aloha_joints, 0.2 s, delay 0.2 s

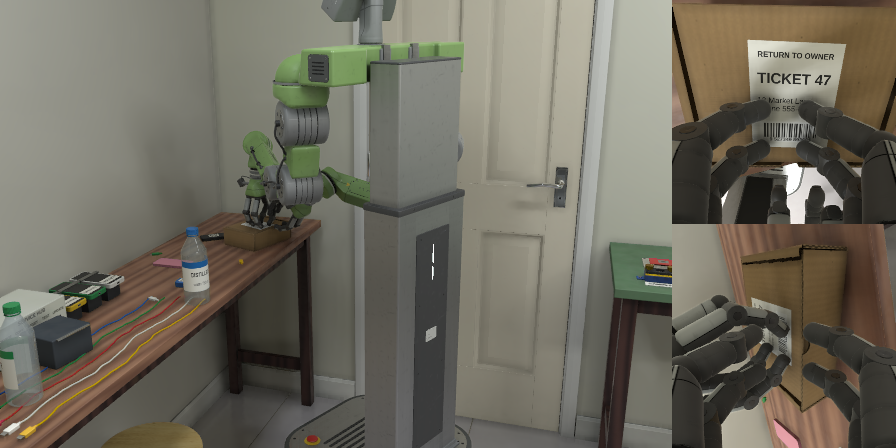R joints -31 -48 49 105 136 67 12, 472 -69 91, 82 7 -57, -57 -4 -82, 30, tips 18 -23 146, 18 23 147, -18 23 147, -18 -23 147. L joints -28 13 54 39 131 133 -106, 532 -48 70, 2 -1 -100, 9 -100 1, 20, tips 19 18 146, 18 -18 145, -18 -19 146, -18 18 146. Torso joints 611. Base. Camera -1148 1391 704, 66 -70 -28, -73 -68 -1
[-0.495, 0.234, 0.950, 0.673, 2.281, 2.330, -1.841, 0.16, 0.019, 0.018, 0.146, 0.018, -0.018, 0.145, -0.018, -0.019, 0.146, -0.018, 0.018, 0.146, -0.539, -0.832, 0.856, 1.832, 2.372, 1.166, 0.216, 0.24, 0.018, -0.023, 0.146, 0.018, 0.023, 0.147, -0.018, 0.023, 0.147, -0.018, -0.023, 0.147, 0.611, 0.000, 0.000, 0.000]

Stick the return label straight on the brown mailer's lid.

[-0.486, 0.231, 1.062, 0.612, 2.197, 2.451, -1.936, 0.46, 0.019, 0.038, 0.147, 0.018, -0.041, 0.148, -0.018, -0.036, 0.147, -0.018, 0.035, 0.147, -0.533, -0.931, 0.832, 1.928, 2.380, 1.131, 0.235, 0.48, 0.018, -0.038, 0.146, 0.018, 0.038, 0.146, -0.018, 0.038, 0.146, -0.018, -0.038, 0.146, 0.611, 0.000, 0.000, 0.000]
